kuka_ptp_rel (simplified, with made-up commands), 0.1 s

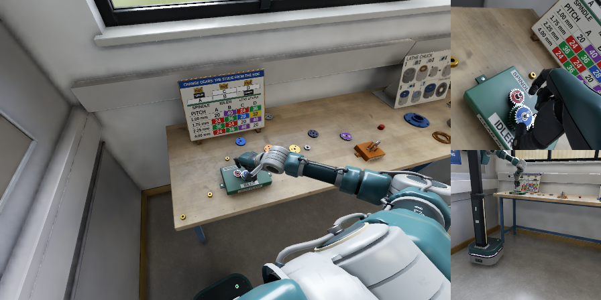R joints 5 65 -34 108 40 -38 28, 455 -278 938, 0 3 -100, 97 25 1, 32, tips 15 14 108, 16 79 109, 6 44 68, -10 42 58, -21 40 54. Torso joints 886. Base. Head -25 51. Camera 121 -38 1601, 57 -26 -78, -42 -91 0

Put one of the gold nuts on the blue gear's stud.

PTP_REL {A1 0.32, A2 -0.36, A3 -0.21, A4 0.83, A5 -0.81, A6 -1.00, A7 0.88}
SET_middle({middle_x 0.0, middle_y 0.2, middle_z 1.9})
SET_ring({ring_x 0.0, ring_y -2.6, ring_z 1.7})
